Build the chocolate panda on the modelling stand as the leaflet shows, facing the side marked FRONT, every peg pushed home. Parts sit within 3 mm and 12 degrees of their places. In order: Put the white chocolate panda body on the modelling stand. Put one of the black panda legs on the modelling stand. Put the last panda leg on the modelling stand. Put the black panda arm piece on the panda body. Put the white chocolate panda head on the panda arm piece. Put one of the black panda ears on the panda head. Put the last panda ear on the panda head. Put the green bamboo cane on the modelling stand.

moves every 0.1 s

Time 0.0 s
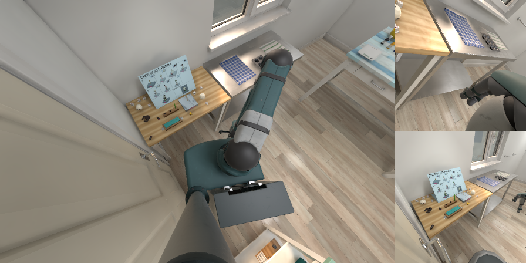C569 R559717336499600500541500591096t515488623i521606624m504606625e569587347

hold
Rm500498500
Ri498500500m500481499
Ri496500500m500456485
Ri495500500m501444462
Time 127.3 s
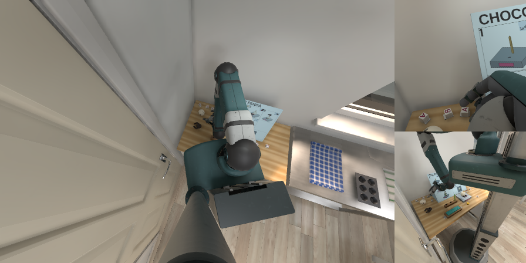C569 R519720371443567547565502576052t515501625i516593625m506544574e530609357

R495487527489493491500
R500494508
R501499501
R501501500500500500500
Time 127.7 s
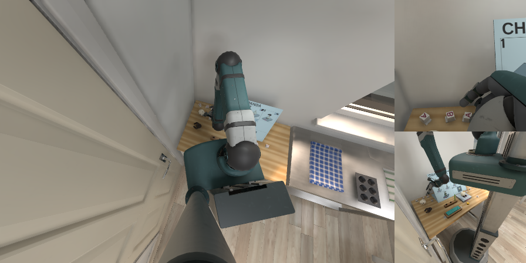C569 R518718375445573540562503578052t515501625i516593625m506544574e529596356

B499500501
R500500500 B494500508
B484500521
B472499536
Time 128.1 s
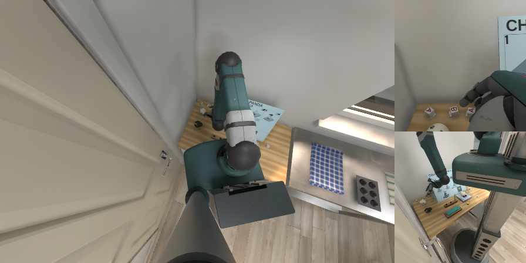C569 R518718374445574540562504578052t515501625i516593625m506544574e530596356

B461498549
R500498497 B452498559
R500499498 B446497566
B444496572
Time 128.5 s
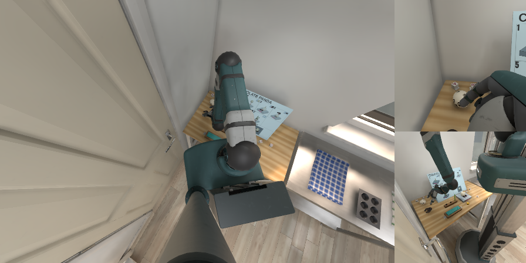C569 R518718375445573540562503578052t515501625i516593625m506544574e531596359

B443496573
B444496568
B448497563
B456498554
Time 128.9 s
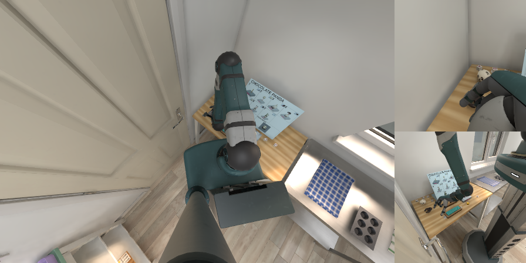C569 R518717375445573540562503578052t515501625i516593625m506544574e530596360

B465498544
B476499531
R500501502 B488499515
R501501502 B496499500
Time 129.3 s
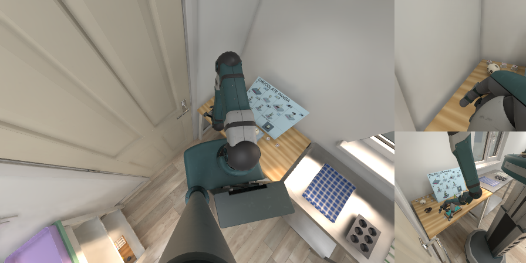C569 R518717375445573541562503578052t515501625i516593625m506544574e529596357

B497500488
B494500476
B490500464
R501499498 B486500453
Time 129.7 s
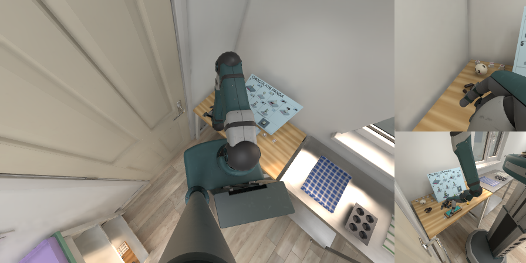C569 R518718375445573540562503578052t515501625i516593625m506544574e527596357

B484500443
R501500501 B482501435
B480501428
B479501423
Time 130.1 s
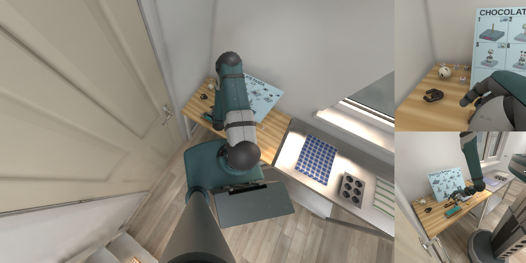C569 R518718375445573540562503578052t515501625i516593625m506544574e526596357

R501499499 B478501421
R501500500500500500500 B477501419
B478501420
B479501424
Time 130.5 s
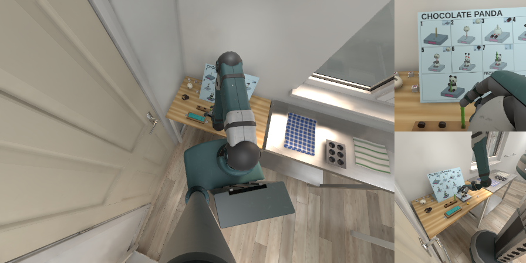C569 R518718375446573540562503578052t515501625i516593625m506544574e526596357

B481501430
B483501436
B485501445
R499500500 B487501456
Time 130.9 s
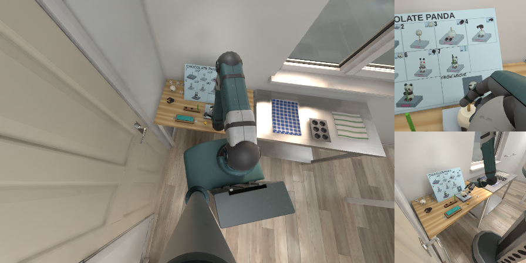C569 R518718375446573540562503578052t515501625i516593625m506544574e527596357

B491500469
B495500482
B499500493
R499500501 B509500500
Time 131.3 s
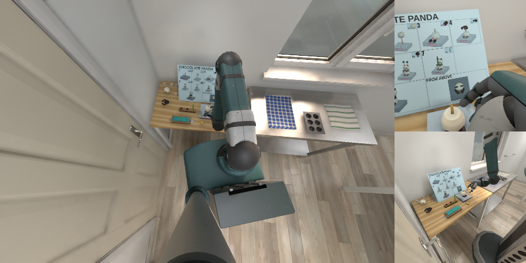C569 R518718375445573540562503578052t515501625i516593625m506544574e529596356

B525500502
B540500503
B550501504
B554501503
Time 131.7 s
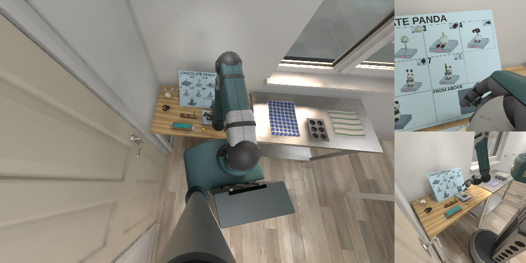C569 R518718375445573540562503578052t515501625i516593625m506544574e530596352

R500500499 B552501501
B544500499
B531500499
B516500500
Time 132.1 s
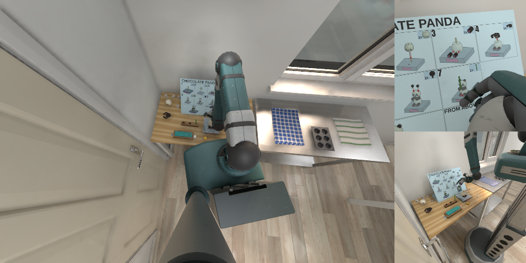C569 R518718374445574540562504578052t515501625i516593625m506544574e529596354

hold
hold
hold
hold
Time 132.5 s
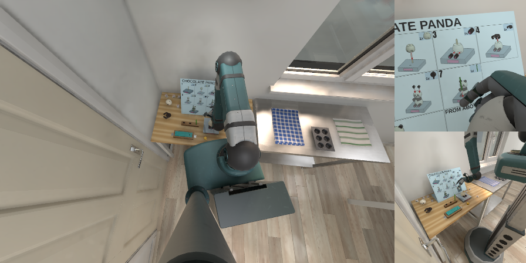C569 R518718375445573540562503578052t515501625i516593625m506544574e529596356

hold
hold
hold
hold
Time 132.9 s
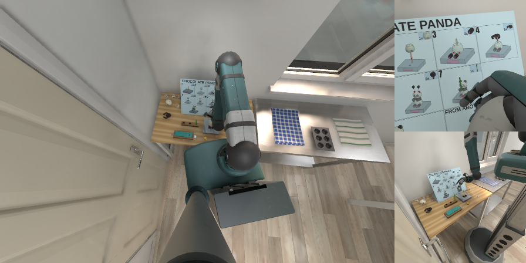C569 R518718375445573540562503578052t515501625i516593625m506544574e529596356

hold
R479502504500490495500t500501500i500497500
R458503508500480489500t500510501i500488501m500500498
R444505511501475485500t500504500i500494500m500499500
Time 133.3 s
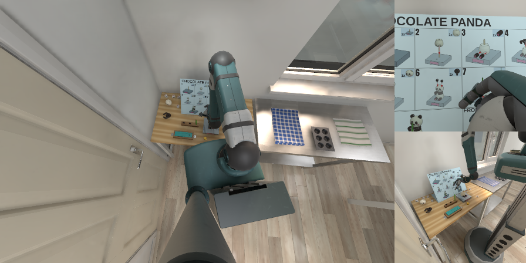C569 R509719377446578533550499586048t515503625i516589626m506544574e522595355

R438506512502472484500t500514500i500486500m500500498
R436509512502472484500t500496499i500506499m500500501
R436511511502472484500
R435512511502472483500
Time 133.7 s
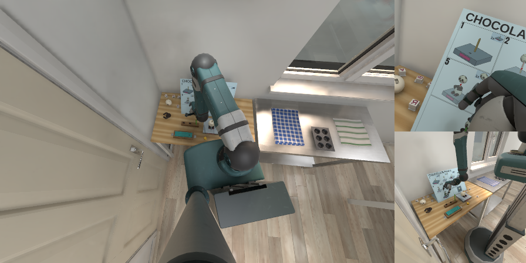C569 R480724382459590513504488599046t515505625i515588625m506544574e504593350

R434511511502471481500
R433508511502471480500
R433506510502470480500
R435508509502471481500
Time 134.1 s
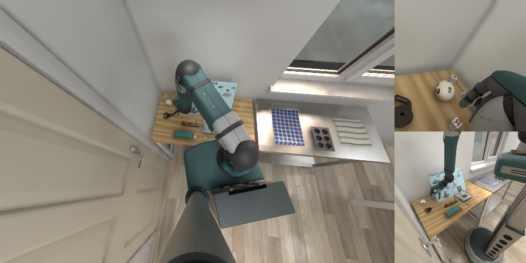C569 R453728387484599503458490590049t515503624i515590625m506544574e491594343

R440511508502473483500
R454517507501480487500
R471521504501487492500
R487515501501494497500
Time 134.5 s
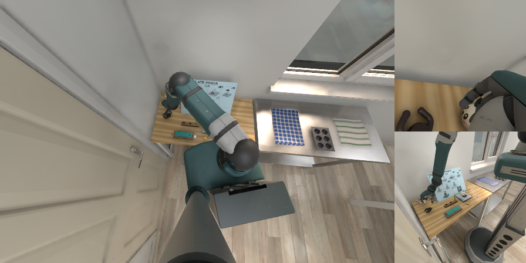C569 R437736389501600503435499576049t515503624i515590625m506544574e483603339

hold
R499501499500500500500
hold
R500500500
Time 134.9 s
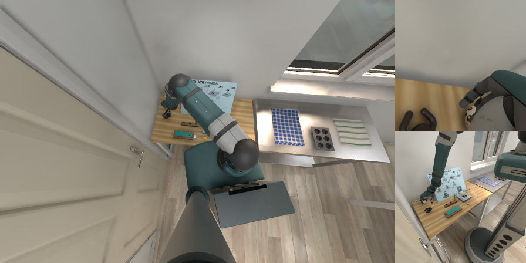C569 R436737389501600503434499575049t515503624i515590625m506544574e482605338

hold
hold
R499510499
R497521498
R496524497500500501500
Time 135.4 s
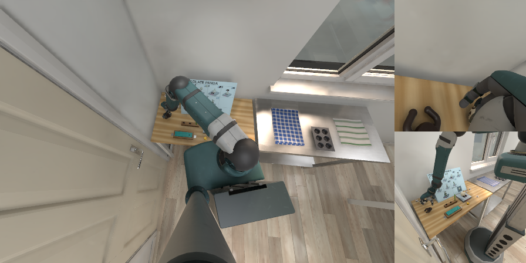C569 R436740389501600503434499575049t515503624i515590625m506544574e481609338

R497522497
R498519498
R498515499
R499512499
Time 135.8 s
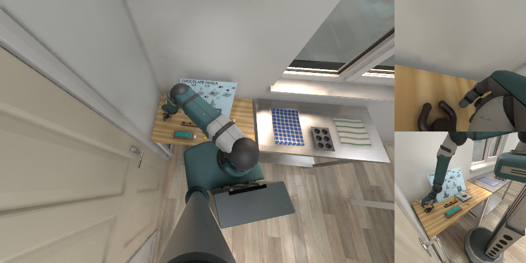C569 R435749388500600502434498575049t515503624i515590625m506544574e481618338

R500509499
R499505500
hold
hold
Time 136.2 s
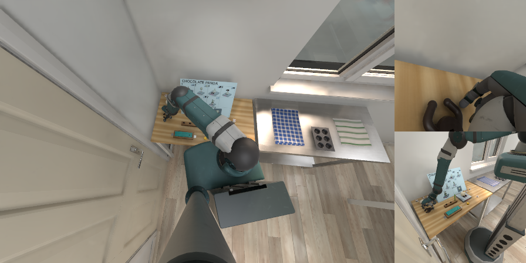C569 R434752388500600503434498575049t515503624i515590625m506544574e481621337

hold
Rt500506500i500493500
hold
Ri500493500
Rt500505500i500494500
Rt500499500i500499500
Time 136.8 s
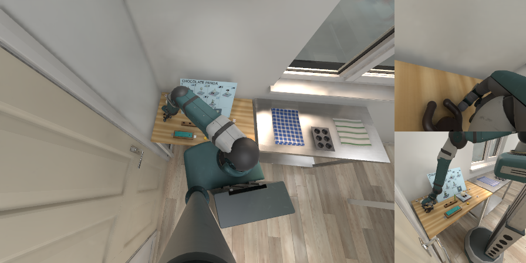C569 R434752388500600503434498575041t515508624i515583625m506544574e481621337

Rt500504500i500496500
Rt500505500i500495500m500500497
Rt500506500i500494500
R501500500498504502500t500506500m500500497
R502500500495511507500m500500497
R502500501493517510500m500500497
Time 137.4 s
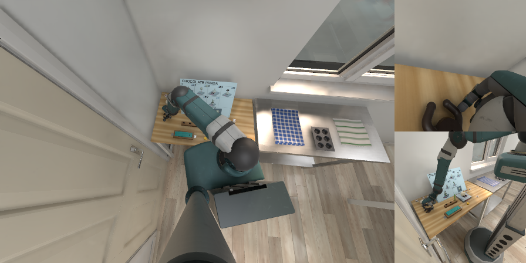C569 R434752388496600499440498580039t515509624i515582625m506544570e482621337

R503500501492519512500t501506500m500500497
R503501501493519513500
R503501501494518514500
R503501500495517514500
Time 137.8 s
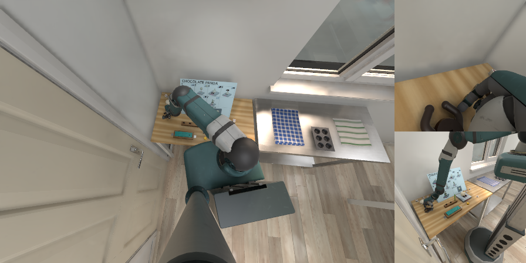C569 R434752388475597493466498594039t515509624i515582625m506544568e483622338

R503502500496517515500
R503502500497517516500
R504502499498516517500
R504503498499515518500
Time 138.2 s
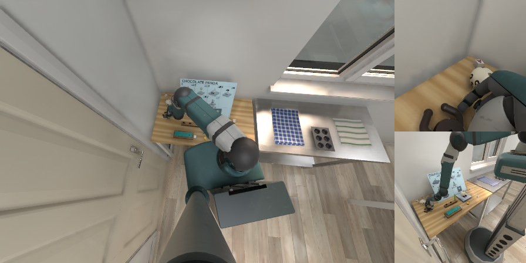C569 R435752388452588497490498599039t515509624i515582625m506544567e484625339

R503503499500514519500
R502502499500508512500
R500501501500499499500
R500500501500495493500
